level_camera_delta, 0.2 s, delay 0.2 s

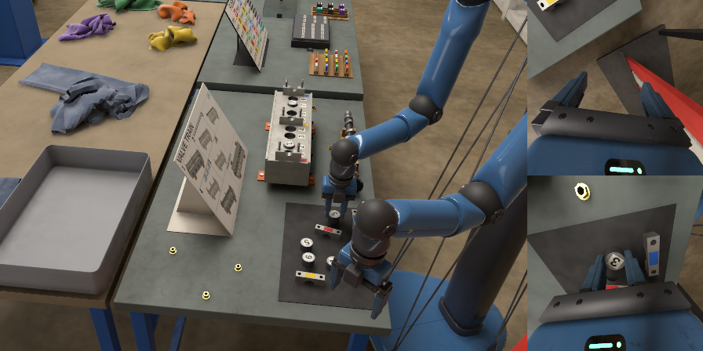R 250 1026 1099, 0 100 0, 100 0 -9, 34. L 222 849 655, -2 100 -1, 74 1 -68, 94. Base. Camera 1057, 2 63 78, 100 -4 0

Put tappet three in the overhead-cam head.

R492464517500500500490 L500500500
